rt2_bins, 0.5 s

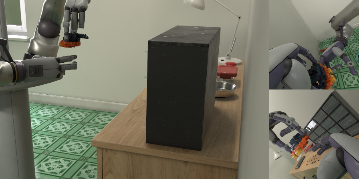R 569 -38 206, -62 78 -5, 79 62 0, 86, tips 17 0 137, 27 103 138, 6 102 138, -11 30 88. L 590 2 281, 2 -10 -99, -79 61 -8, 39, tips 17 -8 137, 26 -95 138, 6 -32 79, -11 -28 70. Camera 1556 -564 435, -72 63 -29, 65 76 1

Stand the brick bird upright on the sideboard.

0 128 128 128 128 128 128 47 128 128 128 128 128 128 128 128 128 128 128 128 188 175 89 127 137 146 197 128 128 128 128 128 128 128 128 128 128 128 128
